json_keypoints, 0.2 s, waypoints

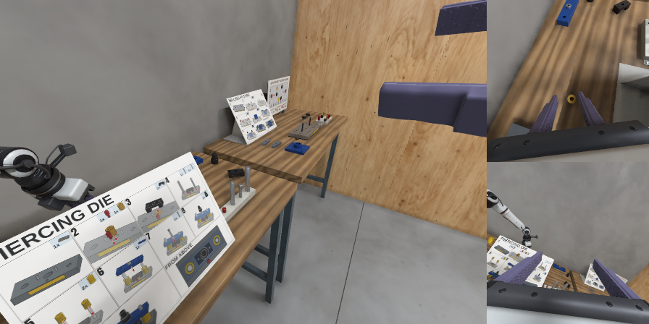R 371 -129 1395, 67 74 -7, 69 -59 42, 128. L 596 473 977, 46 -7 -88, -8 -100 4, 50. Base. Head 5 28. Camera 161 8 1398, 88 8 -47, 9 -100 0
{"right": {"points": [289.9, -217.6, 1404.0, 319.3, -85.6, 1364.3, 421.7, -172.7, 1426.3]}, "left": {"points": [540.3, 481.6, 1082.8, 592.9, 438.4, 978.0, 598.2, 507.9, 975.2]}, "base": [0.0, 0.0, 0.000], "head": [0.092, 0.490]}

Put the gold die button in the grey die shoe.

{"right": {"points": [290.5, -216.7, 1403.2, 319.9, -84.6, 1363.6, 422.2, -171.8, 1425.5]}, "left": {"points": [548.7, 473.4, 1056.4, 598.6, 429.5, 950.6, 610.3, 498.3, 950.6]}, "base": [0.4, 0.0, 0.000]}
